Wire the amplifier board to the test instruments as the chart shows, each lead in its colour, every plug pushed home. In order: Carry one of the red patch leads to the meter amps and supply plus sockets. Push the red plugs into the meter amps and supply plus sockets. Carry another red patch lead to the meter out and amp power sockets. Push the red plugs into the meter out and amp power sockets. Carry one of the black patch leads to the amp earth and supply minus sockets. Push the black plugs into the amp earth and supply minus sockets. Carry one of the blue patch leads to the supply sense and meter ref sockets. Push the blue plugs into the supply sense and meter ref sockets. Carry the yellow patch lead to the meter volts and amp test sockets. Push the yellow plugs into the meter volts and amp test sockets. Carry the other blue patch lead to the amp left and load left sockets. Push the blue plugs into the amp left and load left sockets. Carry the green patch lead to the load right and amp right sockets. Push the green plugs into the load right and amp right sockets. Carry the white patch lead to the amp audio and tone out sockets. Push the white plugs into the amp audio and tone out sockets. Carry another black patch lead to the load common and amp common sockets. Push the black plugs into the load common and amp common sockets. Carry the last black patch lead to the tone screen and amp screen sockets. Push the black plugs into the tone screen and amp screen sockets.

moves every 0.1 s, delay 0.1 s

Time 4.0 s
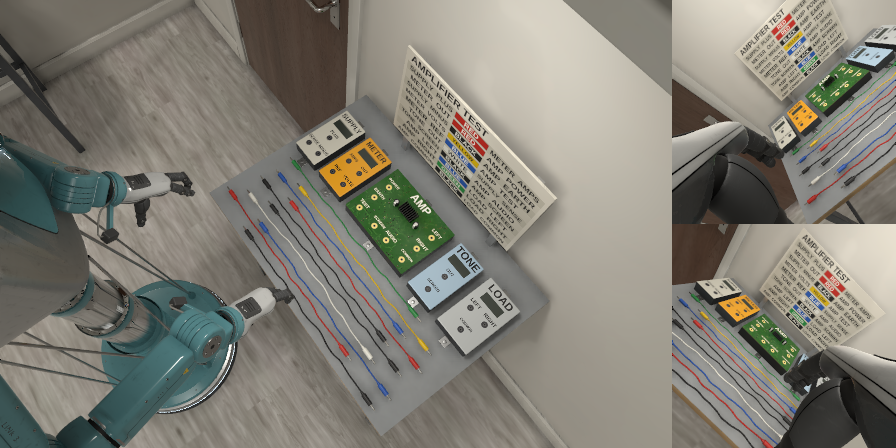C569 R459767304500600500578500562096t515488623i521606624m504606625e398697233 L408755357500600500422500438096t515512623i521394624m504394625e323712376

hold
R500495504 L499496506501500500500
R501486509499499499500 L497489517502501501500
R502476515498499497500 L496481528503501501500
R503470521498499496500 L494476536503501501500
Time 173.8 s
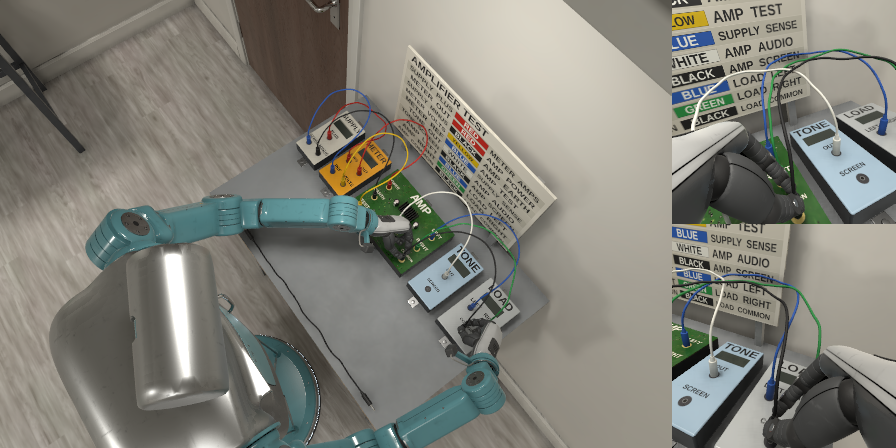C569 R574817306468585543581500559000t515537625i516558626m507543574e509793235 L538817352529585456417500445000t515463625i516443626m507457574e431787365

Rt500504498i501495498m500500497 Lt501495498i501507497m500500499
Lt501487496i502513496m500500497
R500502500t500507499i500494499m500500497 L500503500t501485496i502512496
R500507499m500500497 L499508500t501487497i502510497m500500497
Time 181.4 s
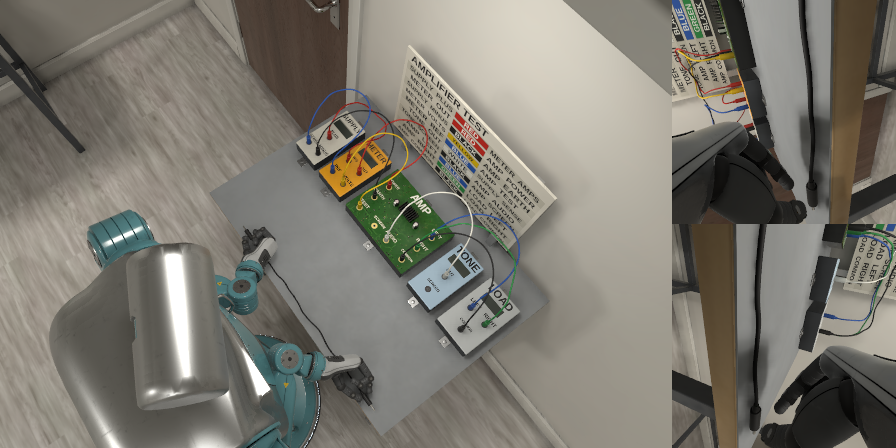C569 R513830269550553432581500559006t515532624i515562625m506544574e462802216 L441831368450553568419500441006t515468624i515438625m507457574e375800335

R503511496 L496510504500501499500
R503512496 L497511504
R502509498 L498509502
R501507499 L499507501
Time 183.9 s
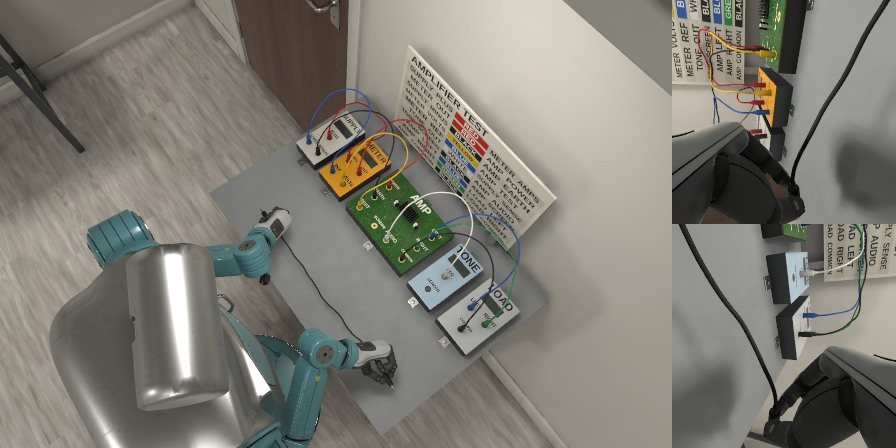C569 R529816281533578447584501554000t515537623i516559625m507545563e471804229 L456816379460578548422499437001t515464624i516442625m507455563e389802341

R531477523515506511500t500503499i500496499 L533477519485494489500t500496499i500504499
R530479523514506511500i500497499m500500501e529494538 L532478518486494490500t500497499m500500501
R528480523514506511500e539491530 L531479517486494490500
R527481521514507510500i501496499m500500502e540488524 L531481515485493490500m500501502
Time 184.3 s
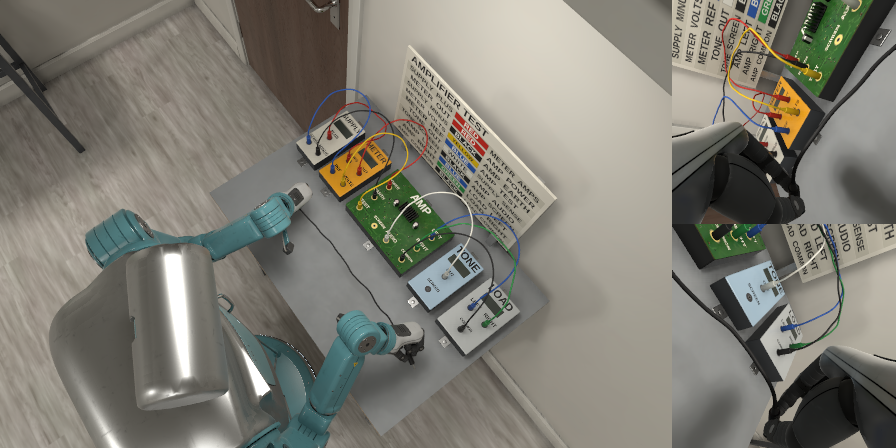C569 R539808290517590461588505548001t515536623i516559625m507545563e479803243 L469808385468590529427496431001t515465624i516442625m507455563e405802344

R524482519514508510500t501504499i501495499e533486522 L529483513485493490500t501495499i501505499
R521484518514508511500e529485519 L526484511486493491500
R518486517514508511500i500496499e524486516 L523486509486493491500
R516488516514508510500t500505499i500495498e522487510 L522487506486493490500e525488508
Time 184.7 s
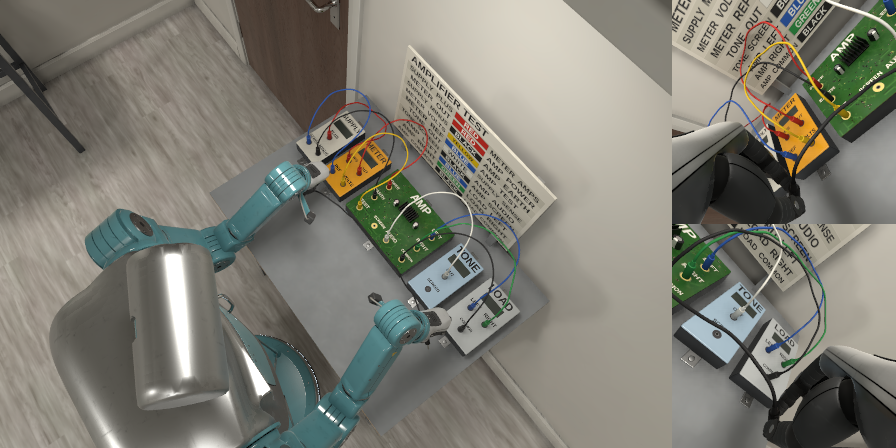C569 R549801299498598479591511539001t516536624i516559625m507545565e495797253 L481801390480598504434490426001t516464624i516442626m507456565e423798347

R512489515514507510500t500504499i501496498e520489504 L520489502486492490500e515489513
R509491513514507509500t500505499i501495499e518491500 L519491499486493490500t500494499i501507498e508491515
R507493513515507509500t500504499i501496499e514494497 L518493497486494489500e504494513
R505494514516506509500t500505499e512496495 L519494494486494488500t500493498i501508497m499499499e501496510
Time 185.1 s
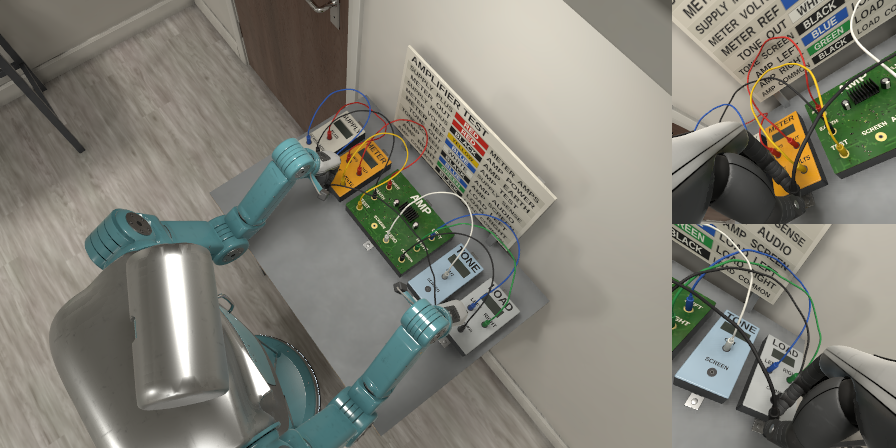C569 R553797307482598501593517532001t516536624i516559625m507545565e503792255 L491797389495598482440483422000t516464624i516442626m507456565e431793352

R504495517517504509500t500504499e510497493 L522495491487495487500t500494498i501506498e500497508
R504497520517503508500e508498492 L526496489487498487500e499498506
R506500526517500506500t500505499i500495499e508498492 L534500487489501486500t500493498i501507498e497498507
R508504531517496503500t500506498i500493498m500500499e507498490 L540504486491504485500t500494498i500506498e494499509
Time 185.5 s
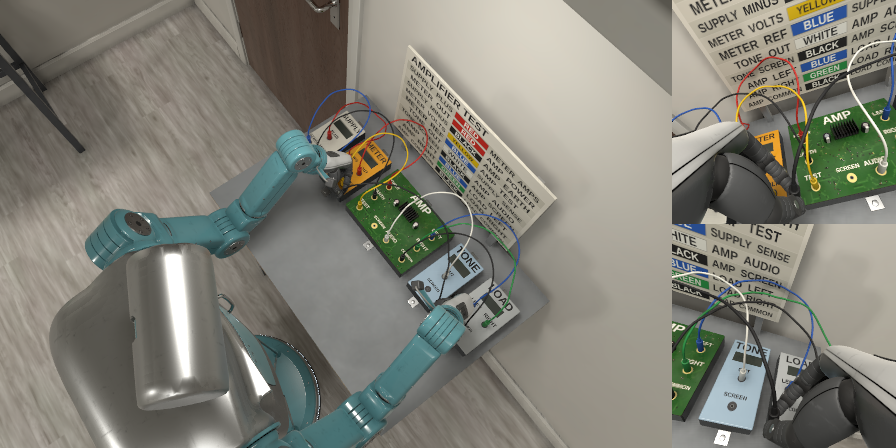C569 R554795316470592525593521531001t515536624i516559625m507545565e508791253 L502795385515592463440479423001t515464624i516442625m506455564e432791356

R507512530516492499500t500508498i501492498e506501484 L538512485495508484500t501493498i501507498e489501509
R504521525514489495500t501509497i502491497m500500499e504504478 L532521485500511485500t501491497i502508497e483504508
R500531518511489493500t501510496i502490496m500500499e498507475 L523531487503511487500t501490497i502510497m500500499e476506510
R498538511509490492500t501511496i502488496 L514537490505510488500t501489496i502511496e474507507
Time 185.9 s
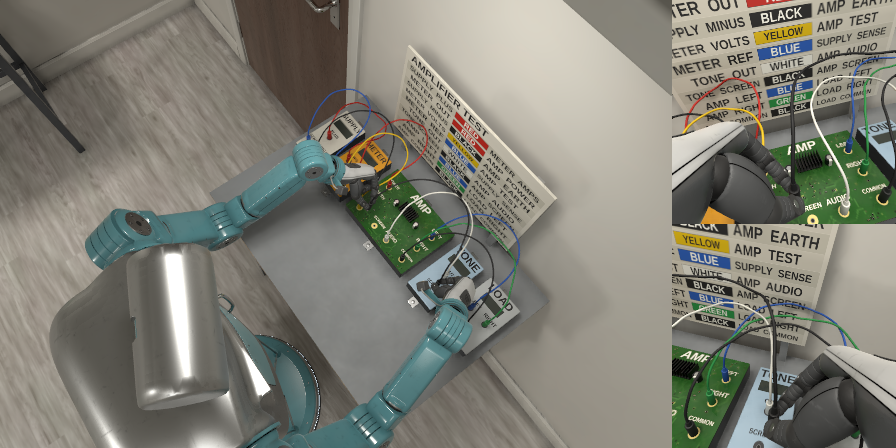C569 R557803329468585541587510548000t515537624i516558625m507545564e511791244 L519803377529585456426491433000t515464624i517442625m506455564e425792361

R497536506506493493500 L506536493505507492500t501488496i501512496e479508499
R498529502503496495500 L502529496503504495500
R499517500502498497500t501509498i501491497 L501517499t501490497i501510496
Rt500505499i500495498 L500507500501500499500t500494498i501506498
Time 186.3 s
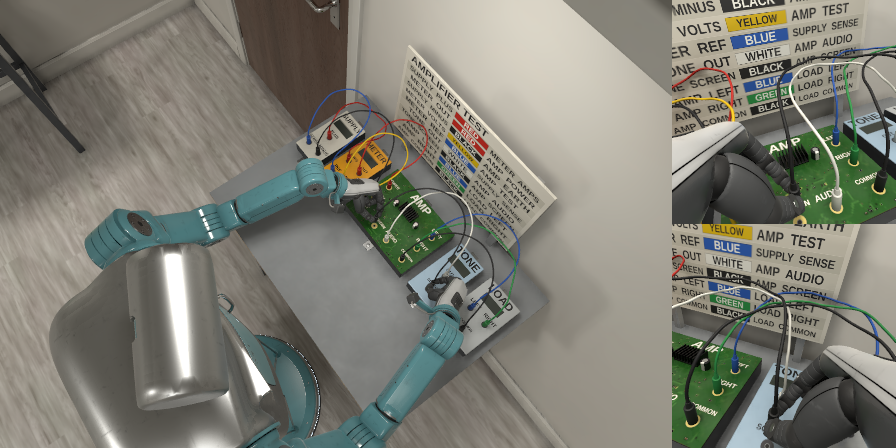C569 R556815331471585544584500555000t515537624i516558625m507545563e507794240 L521815376533584458421500439000t515464624i516442625m506455563e419794360

Rt500504499i500496499 Lt500495499
R500500500m500500501 Lm500500501
hold
Ri501495498m500500502 Lm500501502
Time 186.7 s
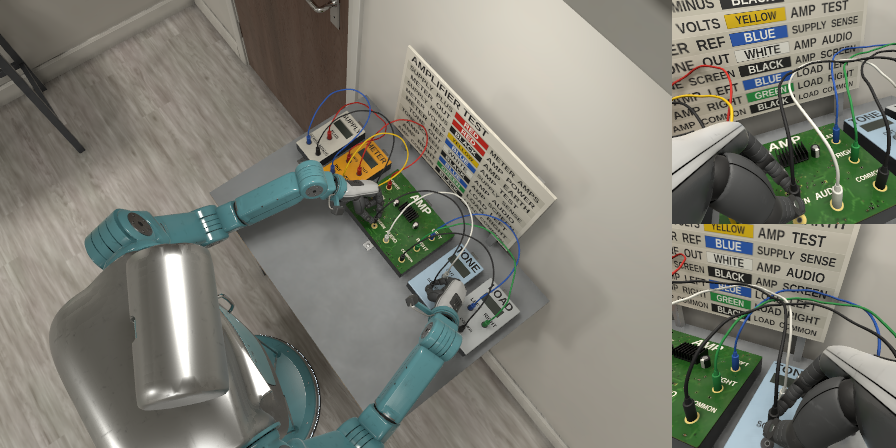C569 R556815330471585544584500555001t515536624i516559625m507545564e507794240 L521815376533585458421500438001t515465624i516442625m506455564e419795360

hold
hold
hold
hold
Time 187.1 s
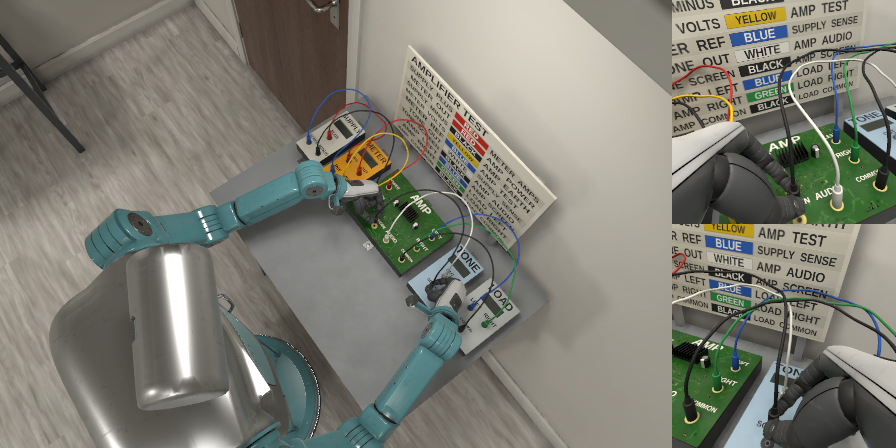C569 R556815330471585544584500555001t515536624i516559625m507545565e507794240 L521815376533585458421500438000t515465624i516442625m506456565e419795360

hold
hold
R498503500501500500500 L499504500500500499500
R497505499502500499500 L499507499500500498500
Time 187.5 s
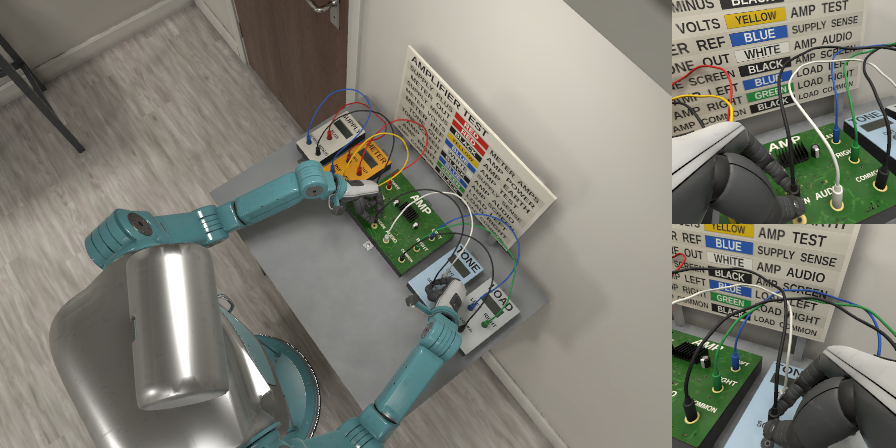C569 R556816331471585545584500555001t515536624i516559625m507545565e506795240 L521815376534585458421501438000t515465624i516442625m506456565e419795360

R498506499 L500508499
R500506500 L500507500
R500507500 L500506500
R500506500 L500505500
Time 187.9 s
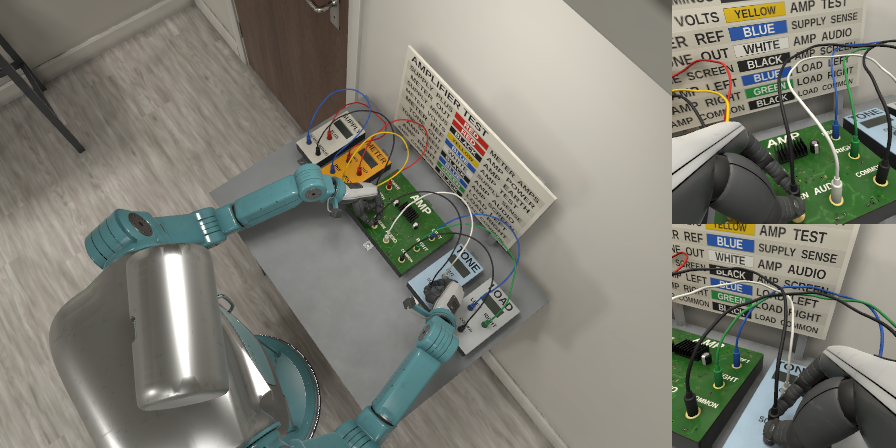C569 R555818330472584546584498555001t515536624i516559625m507545565e505795239 L521819376534584458421502438000t515465624i516442625m506456565e418795359

L500503500
R500501500
hold
hold
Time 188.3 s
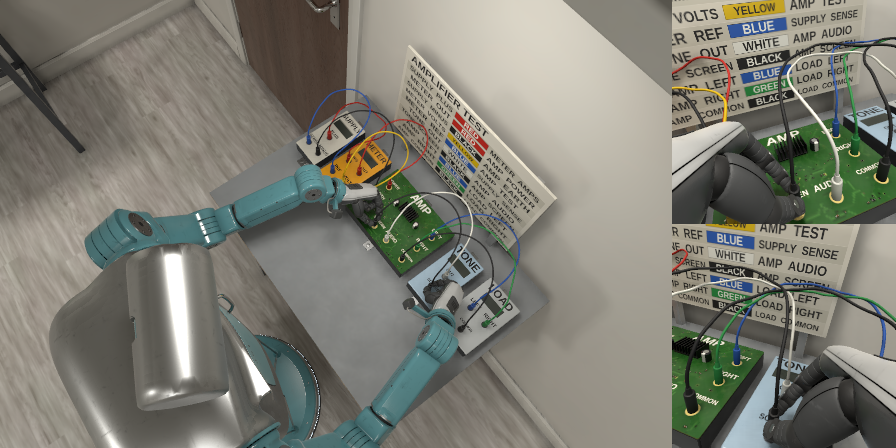C569 R555819330472584546584498555001t515536624i516559625m507545565e505796239 L521819376535584458421502438000t515464624i516442625m506456565e418796359

R500504500t500509498i501491498 L500504500t501491497i502509497
R500507500m500500499 L500507500t501490497i502510497m500499499
R499507500500500500500t501511497i502489497m500500498 L500507499t501489496i502511496m500499498
R499506500t501512495i502487495 Lt500487496i501514495
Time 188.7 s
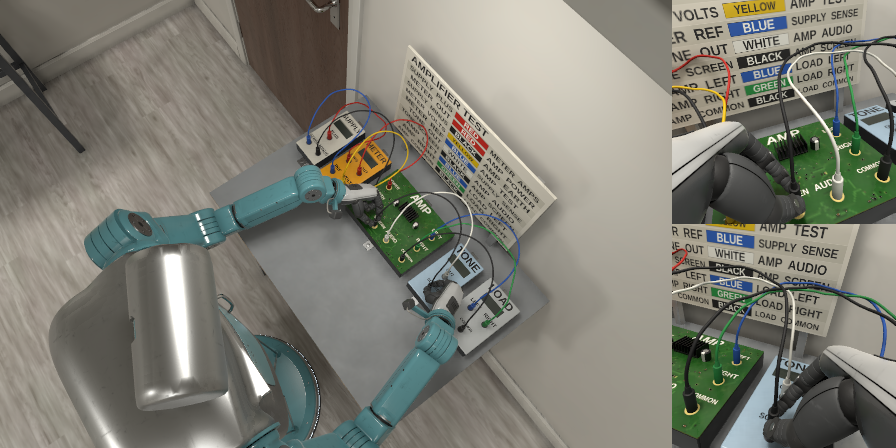C569 R555820330472584546584498555000t516537624i516558625m507545565e504796239 L521820376535584459421502438000t516464624i517442625m506455564e418796358

Rt501515494i503485494 Lt500485495i502516494
Rt501517493i503483493 Lt501483494i503518493
Rt501519493i503482493 Lt501481493i503519492
Rt502521492i503480491 Lt502479492i504521491
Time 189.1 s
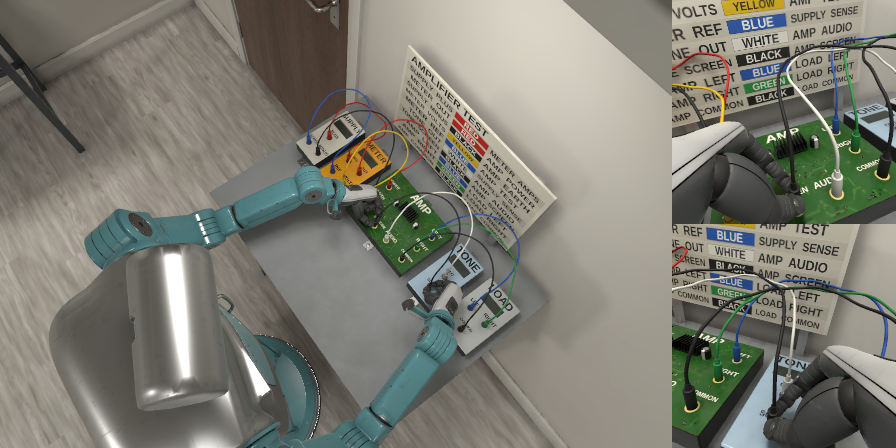C569 R555821330472584546584498555000t516537624i517558625m507545563e504796239 L521821376535584458421502438000t516464624i516443625m506455563e417796358

hold
hold
Rt502520492 L500502500
Rt501515495i498483493
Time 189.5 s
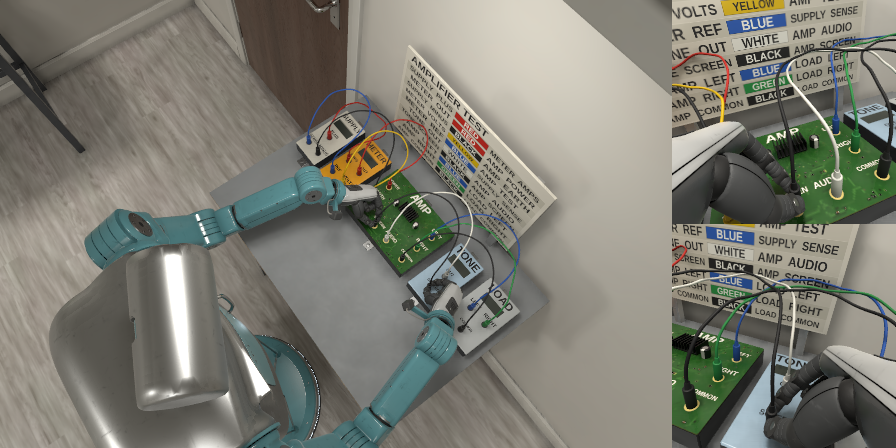C569 R555821330472584546584498555000t516538624i521558625m507545563e504796239 L521821375535584459421502438000t516463624i516443625m506455563e417796358

R500500501t500505498i498494498 L500501500t501485494i503515494m500500502
R500499501t500499500i501500500 L500499500t500497498i501503498m500503505
R501493502499500501500i502501500 L501493500500500501500t499505500i499495500m500501509
R501487503498500501500t501499500i501502500e510494502 L502486499500500502500t499506500i498494500
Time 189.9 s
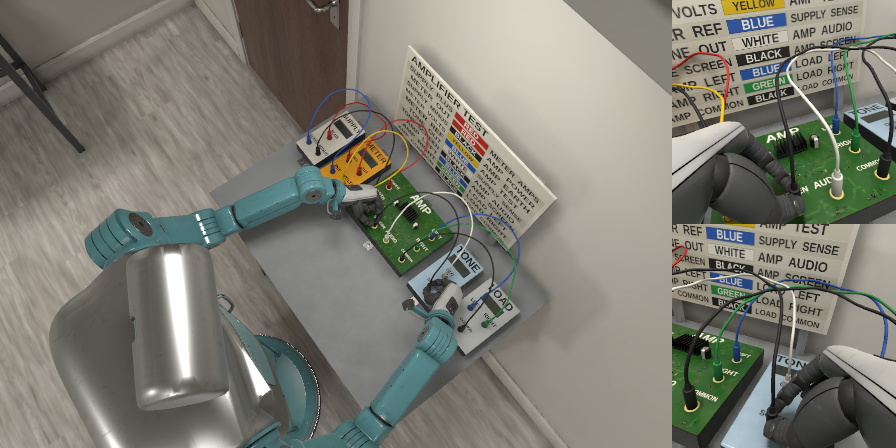C569 R555821330472584546584499555001t515536624i520559626m507545563e504796239 L521821376534584458421501438000t516464624i516442625m506457567e417796358

R500488502t501498500i501502500e509495500 L501488499t500506501m500499505
R500496500499500500500e504498499 L500496500t500503500
Rt500497500i498501500m500499504 Lm500500502
Rt499497500i496501500m500499507 Lt500499500i500501500
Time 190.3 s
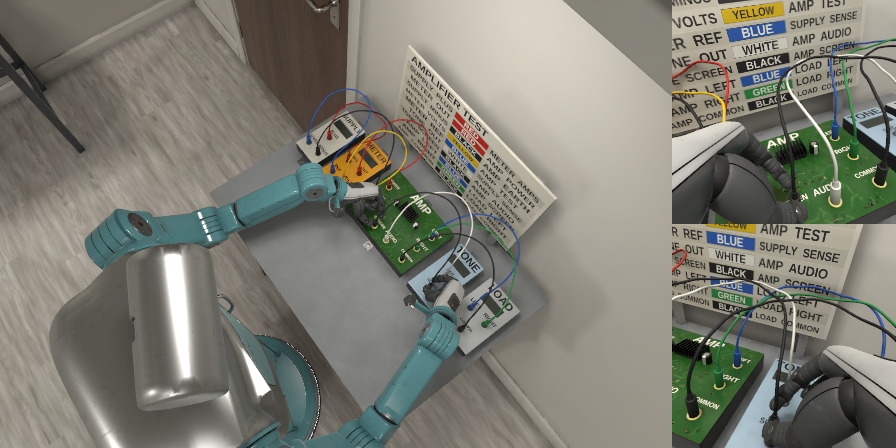C569 R555817331471585544584500555004t516534624i521561626m507545563e507794239 L521817375533585458421500438009t515470624i515436625m506456573e419795359

Ri497501500m500499507
Ri497501500m500500506
Rt500502501i498497500m499500505 Lt500498500i500502500
Rt500504501i498494500 Lt500496500i500504500
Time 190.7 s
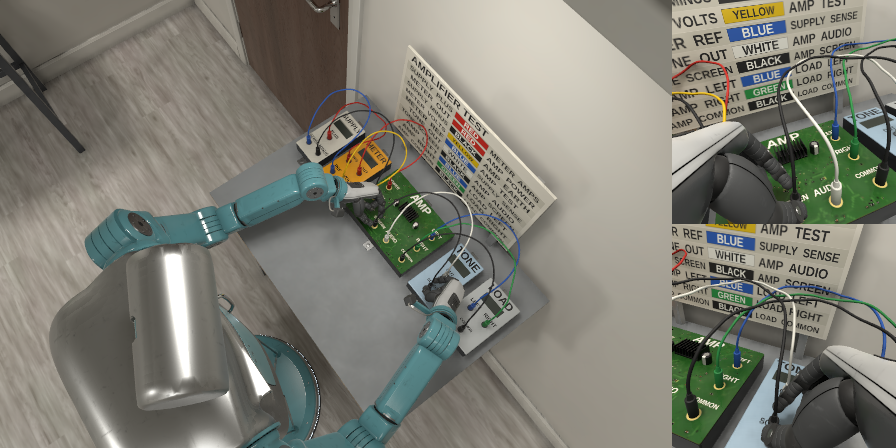C569 R555817331471585544584500555006t515532624i517562626m507543572e507794239 L521817375533585458421500438007t515469624i515437625m506456574e419795359

Rt500505500 Lt500496500i501504500
Rt500506500i501493500 Lt500496500i501505500
Rt500506500i501497500 Lt500496500i501505500
Rt500502499i501496498 Lt500496500i500505500
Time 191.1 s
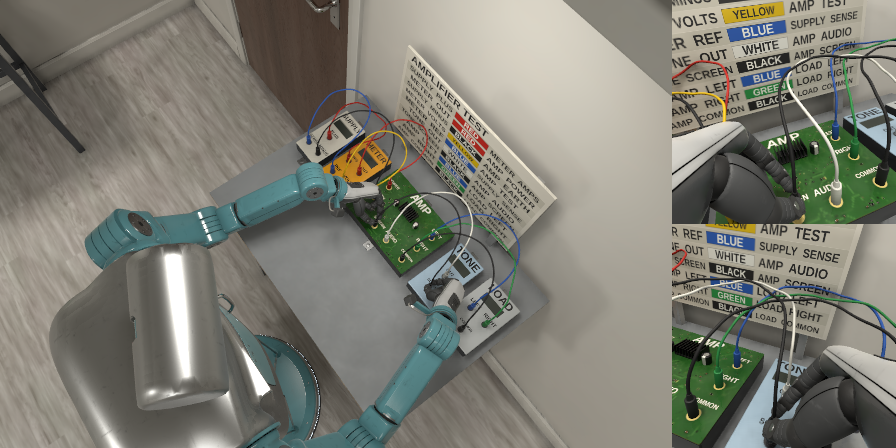C569 R555817331471585544584500555000t515537625i516556627m506543574e507794239 L521817375533585458421500438000t515464624i516443626m506456574e419795359

Rt500506498i501492497m500500498 Lt500496500i500505500
Rt500506497i501492497m501500497 Lt500497499i500504499
Rt501508498i501492498m501500497 Lt500492498i501508497m500500498
Rt500505498i500495498m500500497 Li501509497m500500497
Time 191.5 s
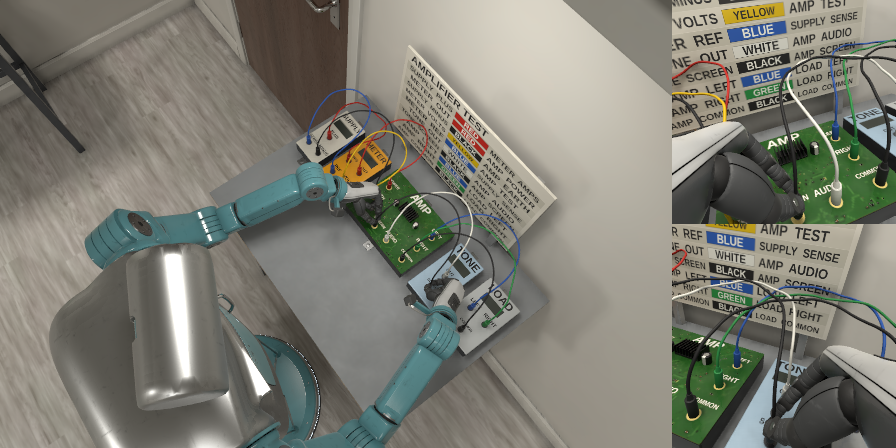C569 R555817331471585544584500555000t515537625i516555626m506543572e507794239 L521817375533585458421500438000t515463625i516445626m506456574e419795359

R500501500m500500497 L500501500m500500497
R500506499m500500497 L500506500t500495499i501505499m500500497
R500511499 L499511500m500500497
R500514498t500506499i501494499 L499514500t500493498i501506498m500500497
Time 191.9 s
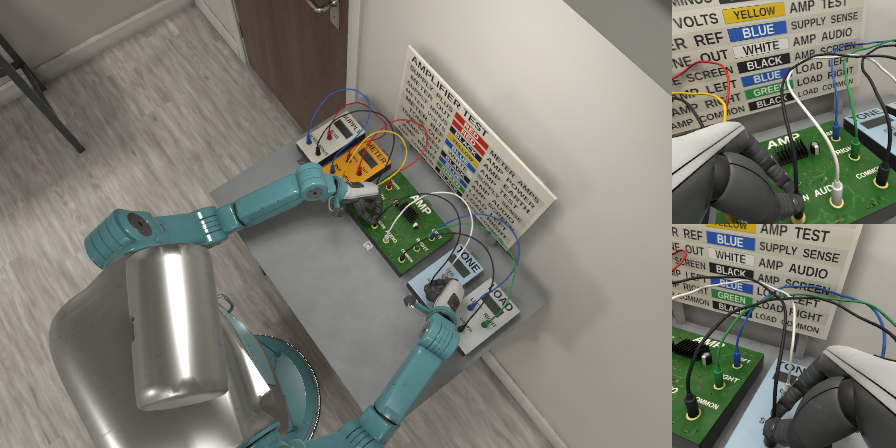C569 R555817331471585545584499555000t516537624i516554625m506544569e507794239 L521817376534585459421501438000t516462625i516446626m506456570e419795359

R500515498t500507498i501493498m500500498 L499516500t500492497i501508497m500500497
R500515498t499508498i501492498m500501498 L498516499m500500497
R499511498m500501498 L497515499
hold
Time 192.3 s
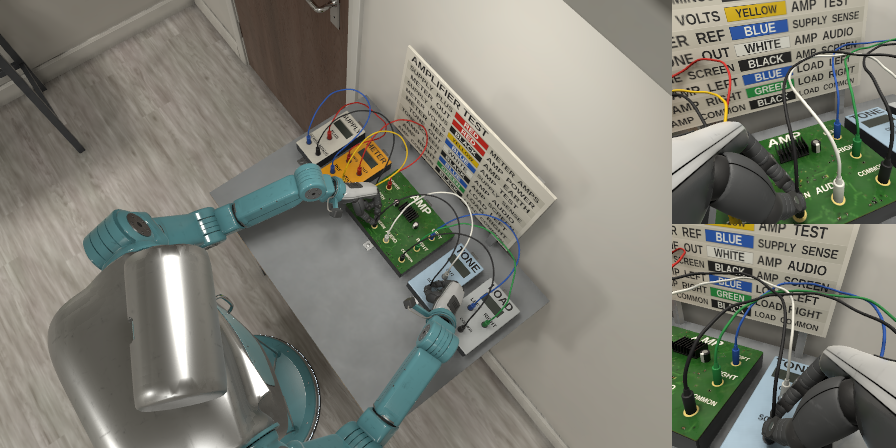C569 R556819331472584546584498555000t517536625i516554626m507544566e506795239 L521819376534584459421502438000t517462625i516447626m506456566e418795359

hold
hold
hold
hold
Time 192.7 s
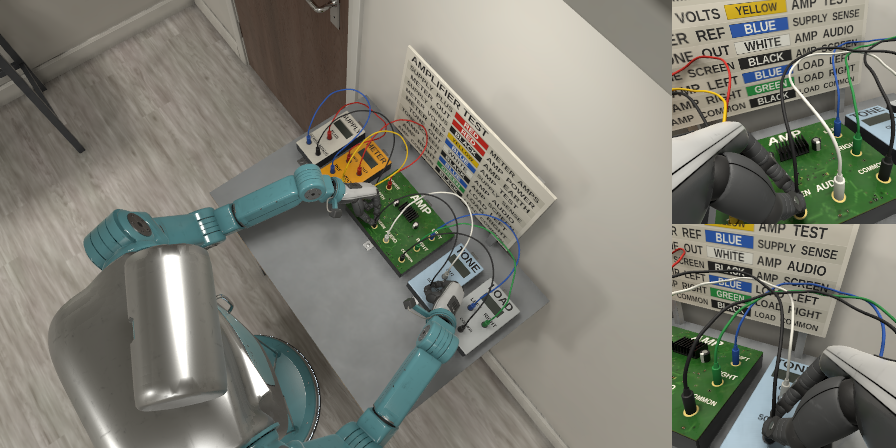C569 R556819330472584546584498555000t517537625i516554626m507545566e506795238 L521819376535584459421502438000t517462624i516447626m506456566e418795359

hold
R499506499t499507498i501494498m500499501 L500505499t499493498i501506498m500500501
R500501500t499500499i500501499m500499503 L500501499t498500499i500498499m500500502
R500500500t499490500i499512500m500500506 L500500499t498510500i499488500m500502504
R500499499t499486500i499517500 L499499500t499515500i499483500m500500507
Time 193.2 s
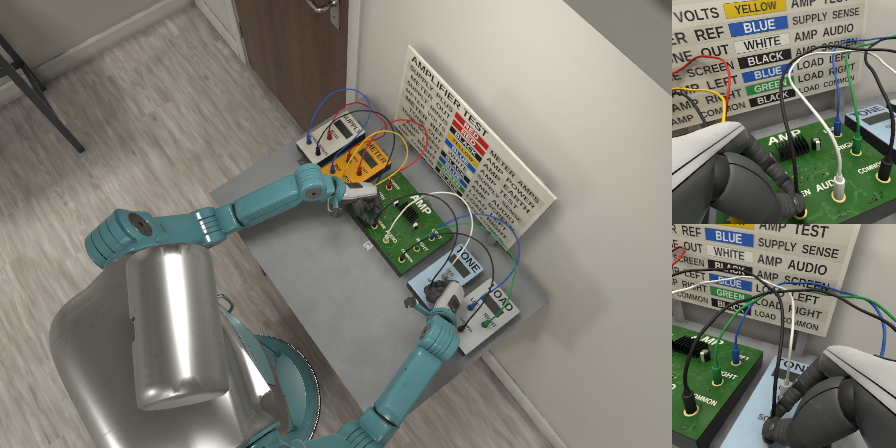C569 R556819330471585544584500555001t516534624i516557625m507544569e507795239 L521819376533585458421500438000t516465624i516443625m506457568e418795359

R500493494t499487500i499516500 L495492502t499514500i499483500
R499485487i499508500m500500502 L488485504500500501500i499492500
R496479477499500499500t500498500i500502500 L477479505501501501500t500503500
R492476468498499499500m500500502 L467476506502501501500m500500501
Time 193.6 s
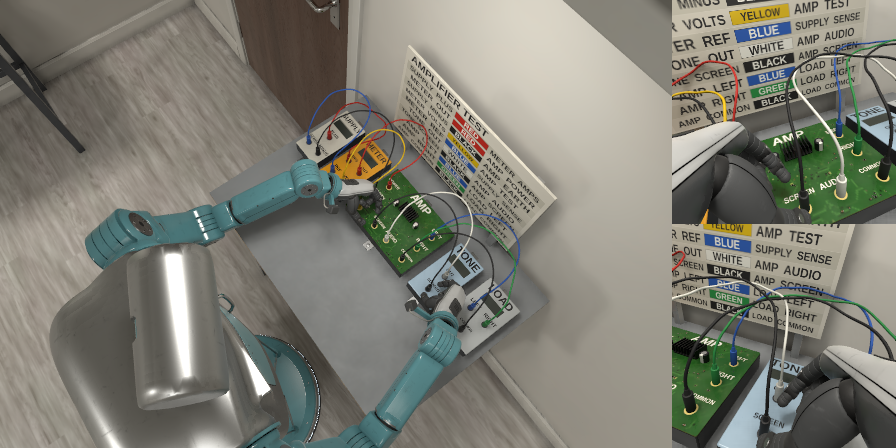C569 R555815326471585544584500555021t515522624i515572626m507544573e507795236 L517815377532585459421500438020t515478624i515428625m506456574e416795360

R487477461497498499500 L458477505502501502500
R484480457497498499500m500500501 L453480503502501503500
R482484454497498498500 L450484502503502503500
R482487453496498498500 L448487502503502503500
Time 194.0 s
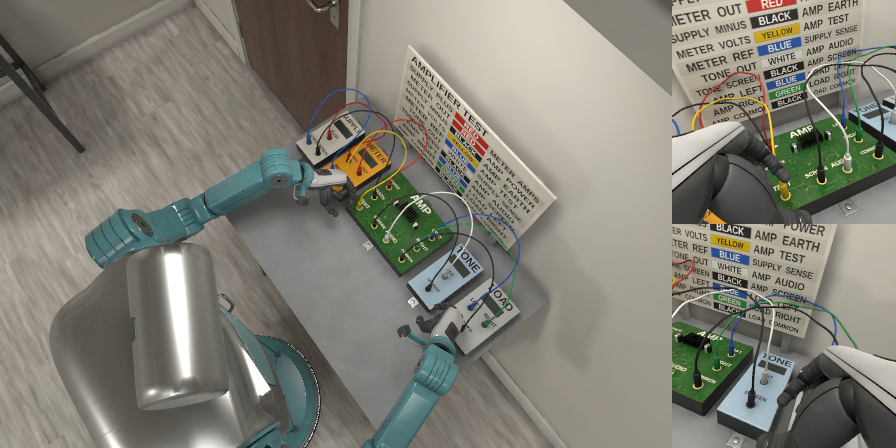C569 R550805309473587540583500556020t515522625i515572626m507544574e506795223 L498805379530587462421500439021t515478624i515428625m506456574e404795364

R482491454496498498500 L449491503502501503500
R483495457497498499500 L452495503502501502500
R486498465497499499500 L459499502502502502500
R490500474498499499500 L469500502502501502500
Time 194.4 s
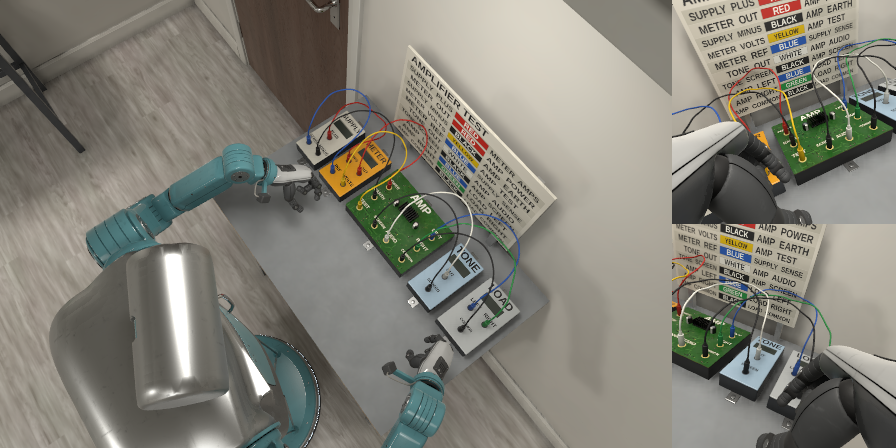C569 R543802290475590536582500558020t515522625i515572626m507544574e501793206 L477802380527590465420501441021t515478624i515428625m506456574e385793365

R495501486 L484501502
R499501495 L495501501
hold
R500500500 L500500500
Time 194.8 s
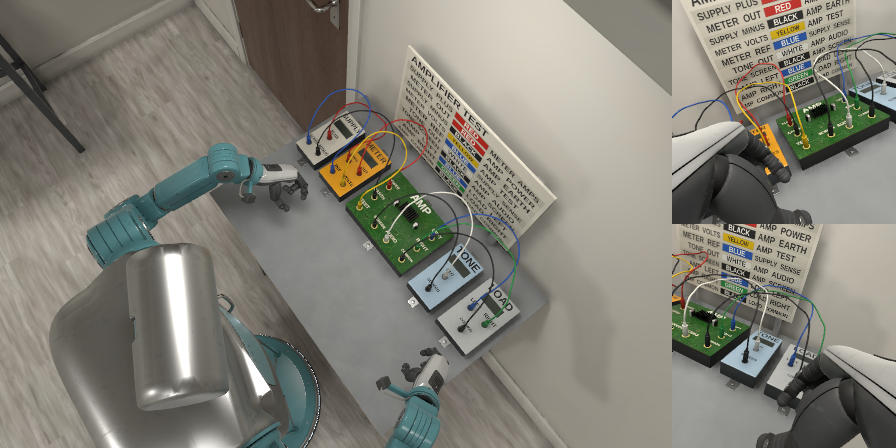C569 R541802285476591534581500558020t515522625i515572626m507544574e498791199 L471802381525591466419500441021t515478624i515428625m506456574e377791364

hold
hold
hold
hold
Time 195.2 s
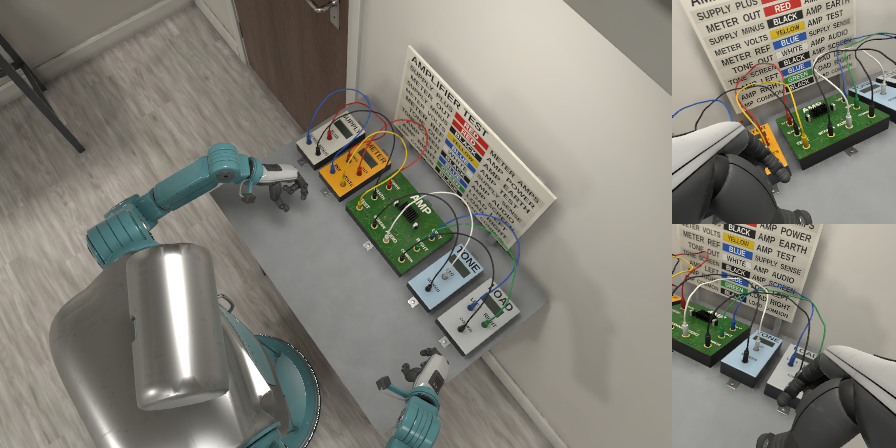C569 R541802285476591534581500558020t515522625i515572626m507544574e498791199 L471802380525591466419500441021t515478624i515428625m506456574e377791364

hold
hold
hold
hold
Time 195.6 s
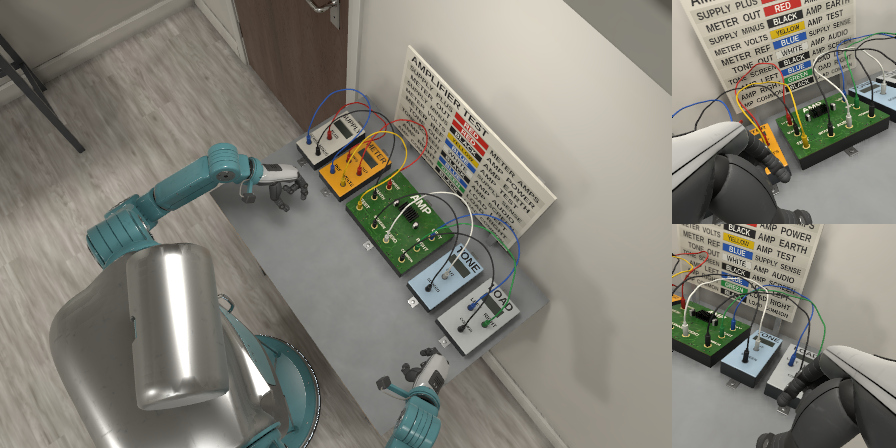C569 R541802285475591534581500558020t515522625i515572626m507544574e498791199 L471802380525591466419500441021t515478624i515428625m506456574e377791364

done
